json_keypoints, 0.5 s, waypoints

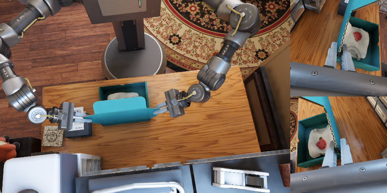R 639 -210 194, 9 82 -57, 99 -10 2, 10. L 639 87 195, 8 -82 -57, -100 -9 -2, 9. Base. Camera 862 39 1160, -29 1 -96, 12 99 -3
{"right": {"points": [627.6, -307.9, 262.2, 623.9, -208.6, 193.4, 653.6, -211.6, 193.9]}, "left": {"points": [629.0, 185.0, 263.9, 624.4, 85.8, 195.0, 653.3, 88.3, 195.6]}, "base": [0.0, 0.0, 0.000]}

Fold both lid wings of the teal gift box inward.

{"right": {"points": [593.6, -300.1, 261.1, 617.7, -203.2, 192.9, 645.4, -214.5, 193.2]}, "left": {"points": [594.7, 177.0, 263.2, 618.2, 80.0, 195.0, 645.7, 90.7, 195.6]}, "base": [0.3, 0.1, 0.000]}
